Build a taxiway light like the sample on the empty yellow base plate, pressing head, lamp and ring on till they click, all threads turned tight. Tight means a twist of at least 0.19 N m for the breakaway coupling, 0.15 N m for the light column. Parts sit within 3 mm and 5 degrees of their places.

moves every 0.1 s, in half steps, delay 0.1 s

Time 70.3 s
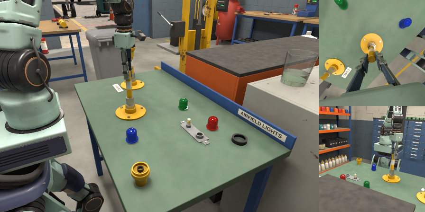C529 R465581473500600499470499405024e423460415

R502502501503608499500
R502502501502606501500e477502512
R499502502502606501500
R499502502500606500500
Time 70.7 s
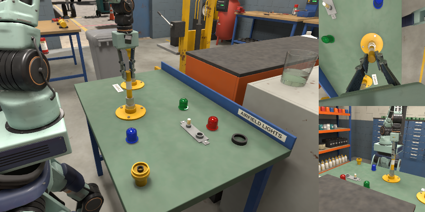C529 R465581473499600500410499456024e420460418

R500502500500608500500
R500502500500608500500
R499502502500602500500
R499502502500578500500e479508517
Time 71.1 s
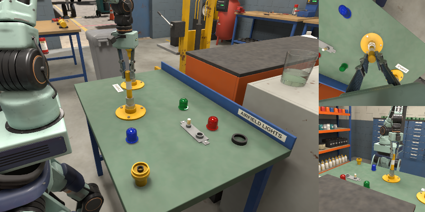C529 R465581473500600500406500534024e415461420

R500502500499554502500e476510520
R498502499499528502500
R498502499500512500500
hold
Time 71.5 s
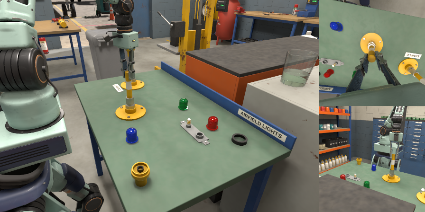C529 R466581473500600500422500563024e411463423

hold
R496502498500502500517
hold
hold
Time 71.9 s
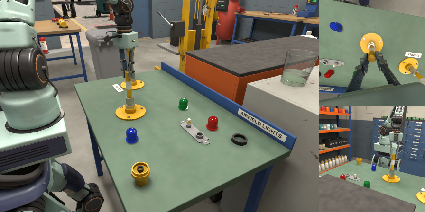C529 R465581473500600500423500563028e411463423

hold
hold
hold
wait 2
R502486501500494500540e491500500
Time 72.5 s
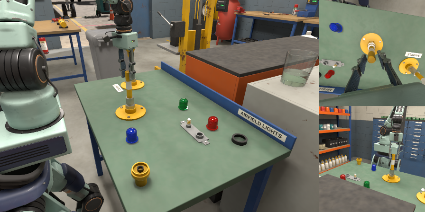C529 R465581473500600500423500564041e411463423

R500468500500486500540e485496495
R498450499500478500540e492488479
R503438493500468500534
R520452461500460500500
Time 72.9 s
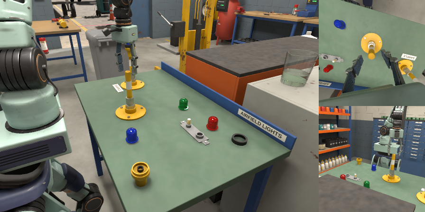C529 R465573473500600500415500553075e409461421

R537476427498454499500
R543500408498452499500
R539516401500452500500
R536526400500450500500
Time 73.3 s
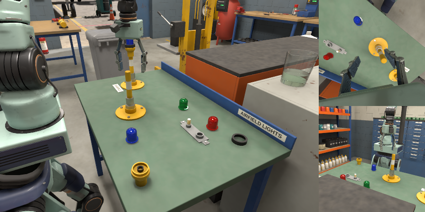C529 R473569457500600500402500521089e414456408

R533528401498450499500
R528530401498452499500
R526532402498452499500
R522534400498450499500
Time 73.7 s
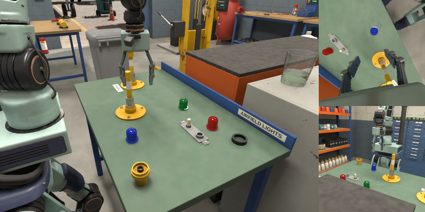C529 R481576432499600501402500479089e420453397

R519534401498450499500
R518534401497450497500
R514536399497450497500
R510536397498450499500
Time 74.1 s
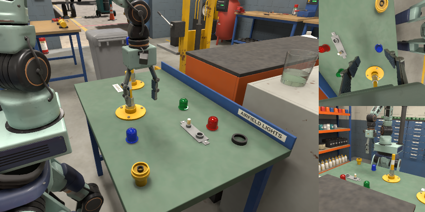C529 R484583413500600501415500448089e422453394

R510536399498452499500
R507538400498452499500
R503540399496450498500
R499540399496448498500
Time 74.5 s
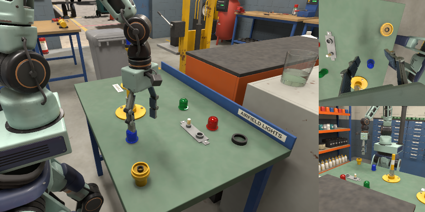C529 R486591391500600501439501421089e428454393

R495540402498450499500
R495536412498456499500
R493532427498464499500
R494526449498474499500
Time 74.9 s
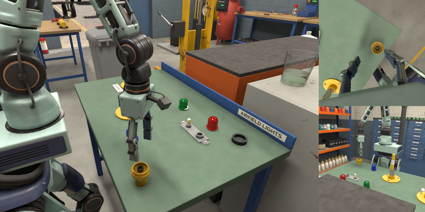C529 R485600370500600501473501404089e441457390

R494520469497482501500
R498512486497490501500
hold
hold
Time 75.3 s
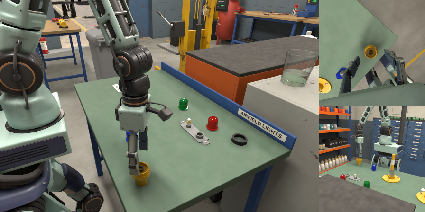C529 R485603365500600500482500402089e445458389

hold
R498506505498500499490
R498516510
R499526508
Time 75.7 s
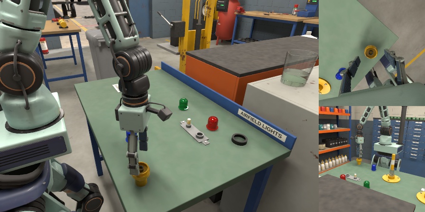C529 R484604366500600499482499402086e445458389

R501532503
R500534500
R500534500
R500530500
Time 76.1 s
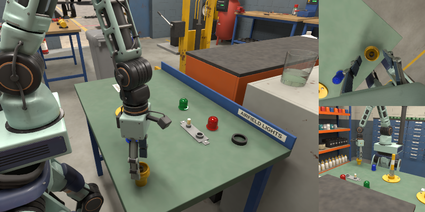C529 R484611367500600499482499402079e452461389

R500526500
R500518500
R501510498
R500506500
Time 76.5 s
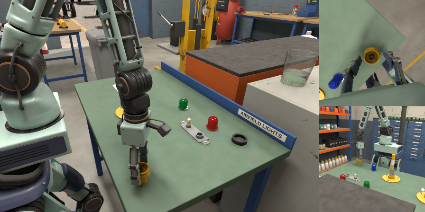C529 R484616367500600499482499402079e458464387

R502504501
hold
hold
hold
R500500500501500498460
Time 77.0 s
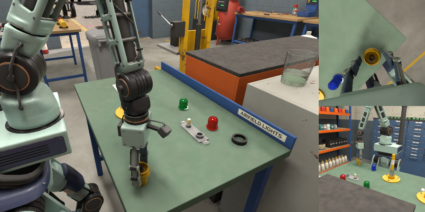C529 R484617367500600499482499402079e459465387

R500500500501500498460
R498500499500500500460
R500500500500500500460
R500500500500500500460
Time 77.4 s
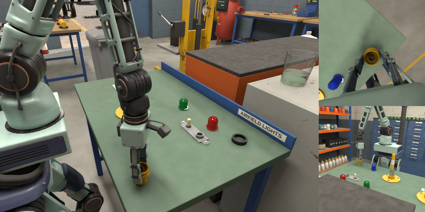C529 R484617367501600500482500402057e458465386

R500500500502500501490
R500500500500500500490
R500500500500500500490
hold
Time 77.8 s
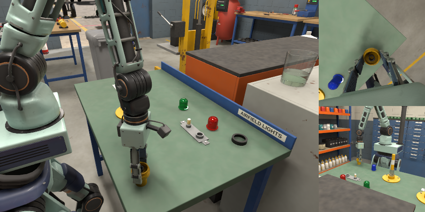C529 R484617367501600500482500402056e458465386

hold
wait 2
R500494500
R500484504
R502472516500494500500
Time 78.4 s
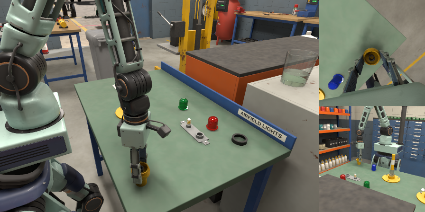C529 R484616367500600500482500402056e458464386

R505462533500488500500
R507452553500480500500
R508446571500476500500
R506442581500474500500
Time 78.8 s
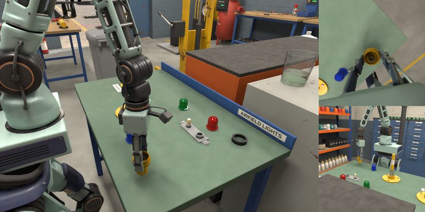C529 R485608374500600500491500400056e449460391

R504440585500472500500
R501440586500472500500
R499442587502472501500
R496444588502472501500
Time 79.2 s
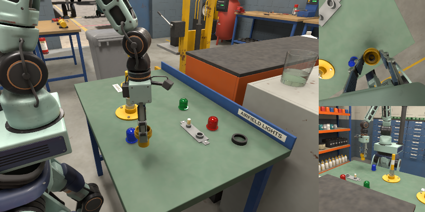C529 R486596392501600499511499401056e433455393

R494444587502472501500
R492444586502472501500
R491446586502472501500
R488446587500472500500
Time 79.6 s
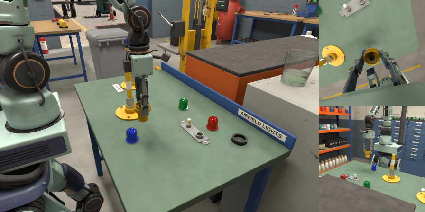C529 R485583411500600500532500405056e424453389

R485446588500472500500
R483446589502472501500
R481448588502472501500
R479450587502472501500
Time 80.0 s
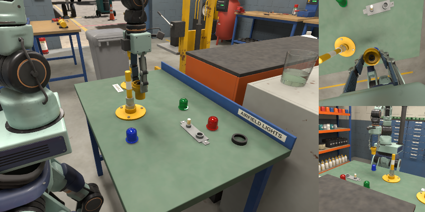C529 R481571430500600499552499415056e421452389

R476452588502472501500
R475454587502472501500
R469456589500472500500
R467462588500472500500
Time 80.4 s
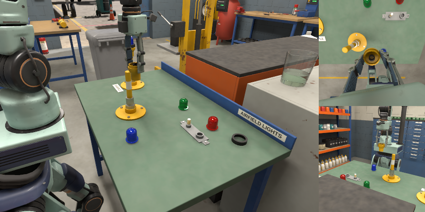C529 R476561449500600500569500428056e420453392

R466466588502472501500e496508538
R465482579502476501500
R468500562503480499500
R481514538502486501500
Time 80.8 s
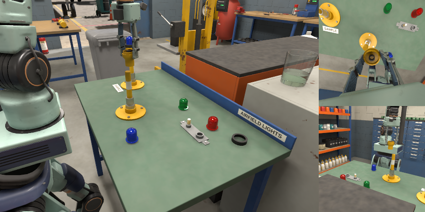C529 R468554468500600499582500443056e420454401

R492520518502490501500
R498514505
R500504500500498500500
hold
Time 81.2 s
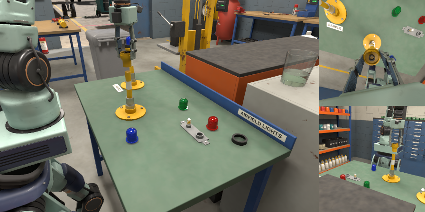C529 R465558473500600500587500450056e420455404

hold
R499510497
R498518495
R499516497
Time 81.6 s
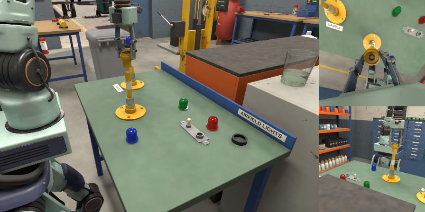C529 R465559473500600500587500451056e421455405

R500512500
R498514499
R498514499
R500512500
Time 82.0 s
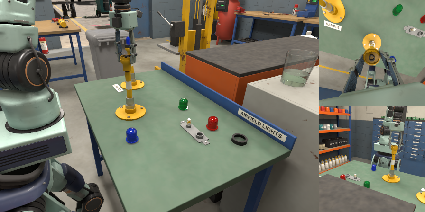C529 R465562473500600500587500451056e421456406

R502510501
R500506500
hold
hold
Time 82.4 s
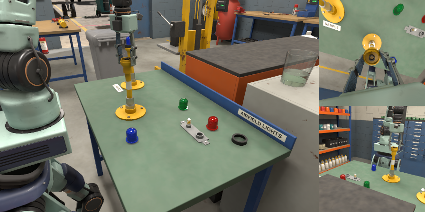C529 R465565473500600500587500451056e421456406

hold
R500506500
R500514500
R500518500
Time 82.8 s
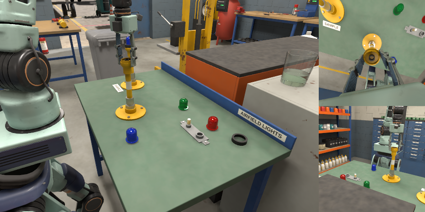C529 R465566473500600500587500451056e421456407

R499518497
R500524500
R500522500
R500524500
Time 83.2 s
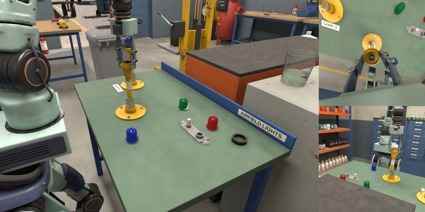C529 R465568473500600501587500451056e422457408

R500528500
R500528500
R499518497
hold
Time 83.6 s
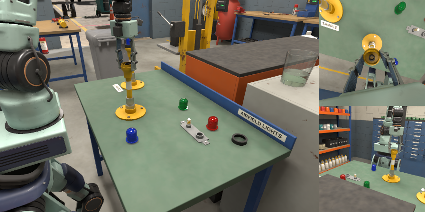C529 R465570473500600501587500451056e422457409

hold
R500512500
R500506500
R501500498
R499494497
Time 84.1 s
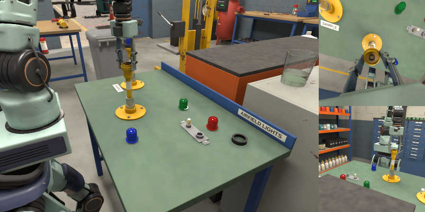C529 R465570473500600500587500451056e422457409

hold
hold
R501494498498500499516
hold
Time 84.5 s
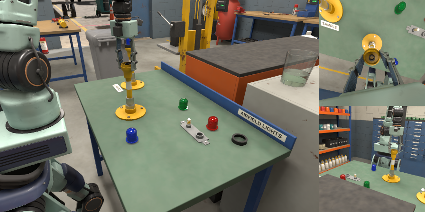C529 R465570473500600500587500451057e422457408

hold
hold
hold
hold
R499488502
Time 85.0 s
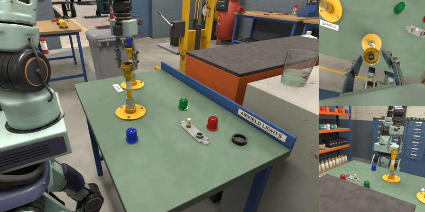C529 R465569473500600500587499451072e422457408

R500470500500500500474
R506450496
R517442490500502500500
R548456475
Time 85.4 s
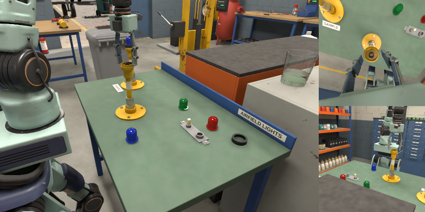C529 R466563473501600500587499451064e421456406

R578478458
R594502452499502502500
R595520452500502500500
R590534455
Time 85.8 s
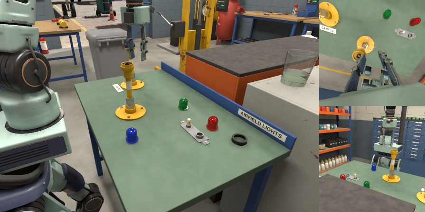C529 R480557465500600500586500449046e425456405

R588542454501502498500
R586550455
R582556458
R579562460498502499500e551530533
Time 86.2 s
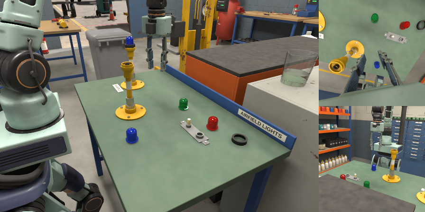C529 R500566456500600500586501448046e434460410

R575564463e553534532
R571570463501502498500e557536525
R566574464
R562580468501502498500
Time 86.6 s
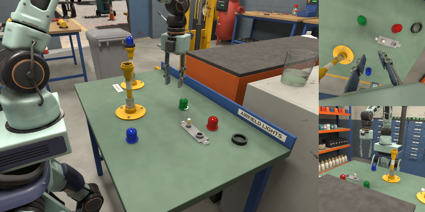C529 R517581447499600500585501447046e447467417

R555582474499502497500
R542580479
R529568484501502498500
R517552492
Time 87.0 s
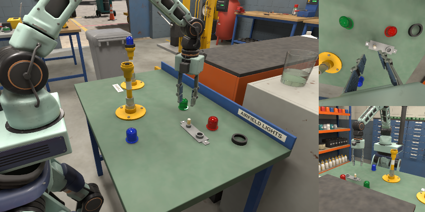C529 R529599441499600500584500446046e460478421

R508536497
R500518500
hold
hold
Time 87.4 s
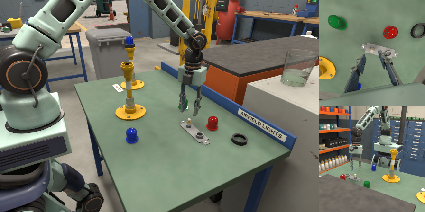C529 R531607440500600500584500446046e465482422

R500500500
R502502501500500500490
R502514501
R504528500
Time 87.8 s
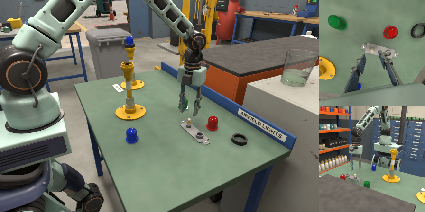C529 R531607440500600500584500446046e465482422

R504542500
R502546501
R499540502
R500528500
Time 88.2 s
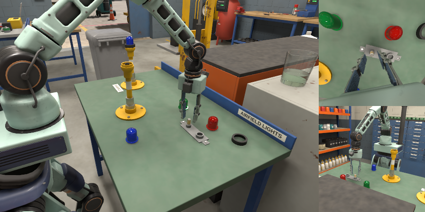C529 R532617440500600500584500446038e468487423

R500518500
R500512500
R500506500
R500504500
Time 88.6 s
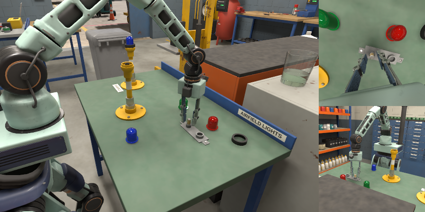C529 R532620440500600500584500446037e470489424

hold
hold
hold
R500500500500500500464
hold
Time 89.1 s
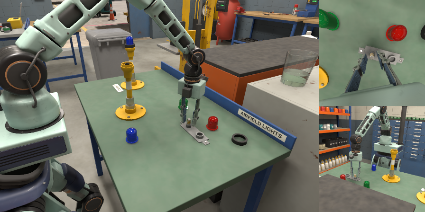C529 R532621440500600500584500446036e470490424

hold
hold
hold
hold
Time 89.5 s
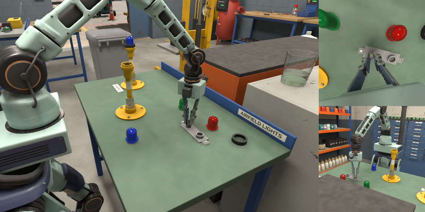C529 R532621440500600500584500446014e470490424

hold
hold
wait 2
R500492500
R498482499
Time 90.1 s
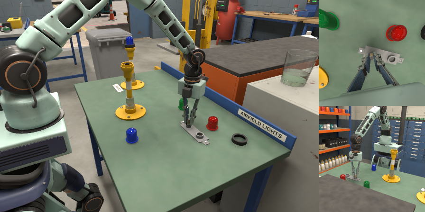C529 R532621440500600500584500446013e470490424

R498466499
R497450501
R483432510
R465420520e445450500
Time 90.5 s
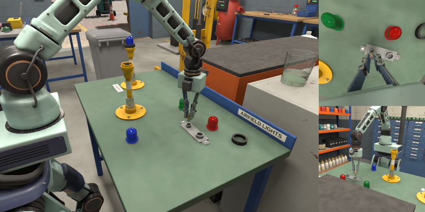C529 R531612441500600500584500446013e467485422

R450418524498498499500
R441422529
R438424532499498502500
R435426533
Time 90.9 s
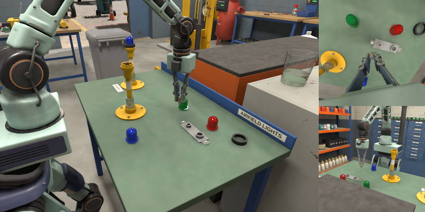C529 R520594446501600500584499447013e454474421

R433428534
R432428535499498502500
R432432535
R432432535499498502500
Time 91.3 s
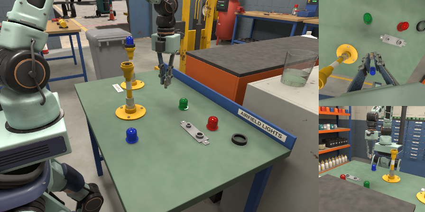C529 R505578454501600500585499448013e440464416

R429432537
R429434537501498503500
R427436538
R426438539499498502500
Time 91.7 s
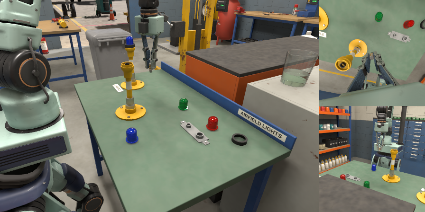C529 R489563461501600500586500449013e429458409

R423444540
R421452540499498502500
R427470536
R441490531
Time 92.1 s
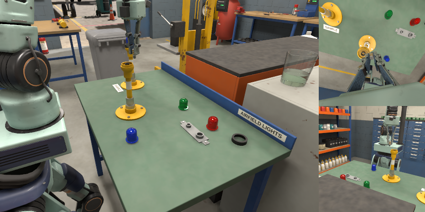C529 R472551469501600499587499450013e422455403

R462512521
R485522509502498501500
R497518503
hold
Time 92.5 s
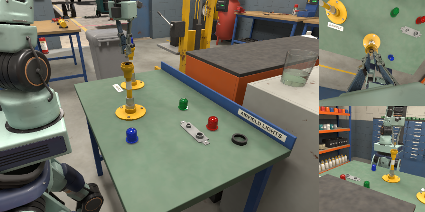C529 R465554473500600500587500451013e420455403

hold
hold
R500506500
R499514502
R499522502
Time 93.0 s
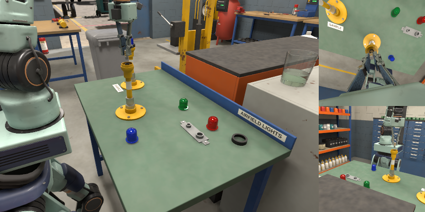C529 R465555473500600500587500451013e420455403

R500524500
R500520500
R500514500
R500510500
